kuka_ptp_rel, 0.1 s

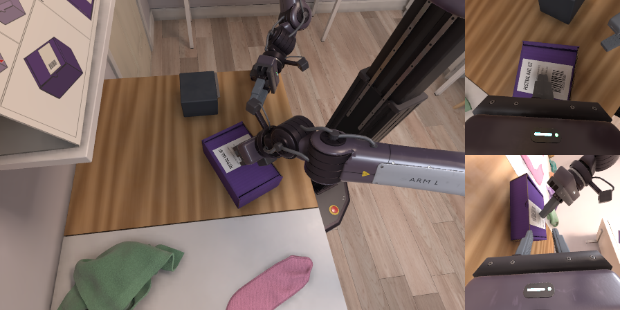R joints -1 52 -90 94 50 17 -42, 273 -115 119, 73 62 -28, 34 2 94, 40. L joints 2 24 -46 95 -32 -40 -2, 367 -23 88, 24 -48 -85, -97 -16 -18, 0. Torso joints 920. Base. Camera 548 241 668, -24 -40 -88, -89 46 4

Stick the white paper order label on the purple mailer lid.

R: PTP_REL {A1 0.00, A2 0.23, A3 0.02, A4 0.09, A5 0.01, A6 0.08, A7 0.11}
L: PTP_REL {A1 -0.04, A2 0.00, A3 -0.12, A4 -0.21, A5 0.26, A6 0.18, A7 -0.19}
